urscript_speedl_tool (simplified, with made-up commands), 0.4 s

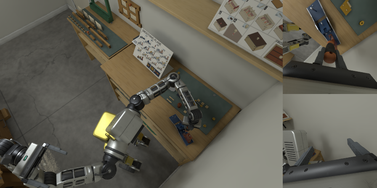R -369 638 31, 92 24 -31, -30 -7 -95, 110. L 250 1131 313, -3 99 -10, 96 0 -29, 31. Base. Camera 1321, -6 88 46, 100 7 0

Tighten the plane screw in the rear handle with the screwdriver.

right: speedl(in_tool([0.000, 0.000, 0.000, 0.00, 0.00, 0.00]), a=5)
right: rq_move(0)
left: speedl(in_tool([-0.004, -0.001, -0.030, 0.01, 0.00, 0.10]), a=5)
left: rq_move(254)
set_base([0.000, 0.000, 0.000])
